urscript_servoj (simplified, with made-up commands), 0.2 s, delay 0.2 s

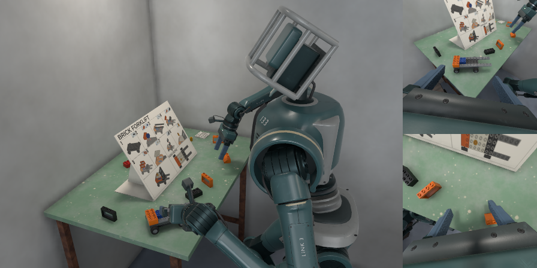R joints 80 93 -102 132 -112 53 19, 349 -331 84, 33 15 -93, 44 -90 1, 82. L joints -22 34 24 142 -98 71 -48, 336 206 172, 51 -70 -49, -85 -48 -20, 110. Torso joints 318. Base. Camera 40 964 802, 26 -87 -43, -96 -28 -3
right: servoj([1.3919, 1.6146, -1.7761, 2.3091, -1.9619, 0.9330, 0.3396])
right: rq_move(65)
left: servoj([-0.3882, 0.5867, 0.4172, 2.4700, -1.7149, 1.2397, -0.8346])
left: rq_move(0)
set_torso([0.318])
set_base([0.000, 0.000, 0.0000])

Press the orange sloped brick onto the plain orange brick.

right: servoj([1.3860, 1.8185, -1.8615, 2.1976, -1.8424, 0.7327, 0.0260])
left: servoj([-0.3877, 0.5870, 0.4162, 2.4696, -1.7163, 1.2396, -0.8339])
set_base([0.000, 0.000, 0.0001])
